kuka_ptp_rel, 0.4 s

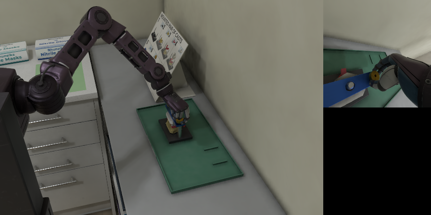R joints 116 23 124 104 13 14 -108, 234 -575 104, 0 0 -100, -63 -77 0, 20, tips 12 21 104, 20 54 106, 4 54 105, -8 33 49, -18 33 45. Torso joints 707. Base. Camera -825 -430 903, 82 -6 -57, -9 -100 -3

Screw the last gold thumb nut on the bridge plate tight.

PTP_REL {A1 -9.97, A2 3.03, A3 -4.59, A4 -19.13, A5 9.93, A6 36.16, A7 24.85}
GRIP(5.9)
SET_thumb({thumb_x -2.2, thumb_y -11.1, thumb_z 3.7})
SET_index({index_x 0.6, index_y 6.1, index_z 2.2})
SET_middle({middle_x -0.1, middle_y 4.4, middle_z 2.7})
SET_ring({ring_x -0.2, ring_y 0.4, ring_z -0.9})
SET_little({little_x -0.4, little_y 1.1, little_z -0.5})
SET_base({forward 0.0, left -0.1, turn_left -0.05})
